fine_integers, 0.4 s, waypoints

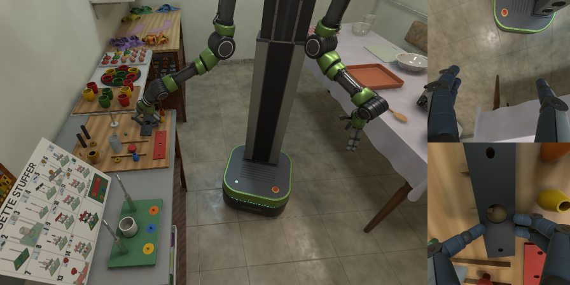R 323 -602 19, 2 -14 -99, -35 93 -14, 43, tips 0 -30 129, 12 30 132, -12 30 132. L 170 389 25, 0 0 -100, -100 0 0, 126, tips 0 75 145, 12 -74 147, -12 -74 147. Base. Camera 1126 -5 809, -68 -20 -70, -27 96 -2
32289,-60200,1869,5627,-30808,2172,4283,0,-2953,12905,1151,3046,13198,-1152,3034,13187,17023,38932,2454,22246,-22179,25,12610,0,7518,14543,1151,-7408,14653,-1152,-7409,14653,0,0,0

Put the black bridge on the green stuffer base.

32529,-59945,4182,5598,-30797,2213,2761,0,-167,11016,1151,632,11996,-1151,747,12057,17015,38954,2435,22239,-22172,21,12610,0,7520,14542,1152,-7410,14652,-1152,-7410,14652,-20,13,1
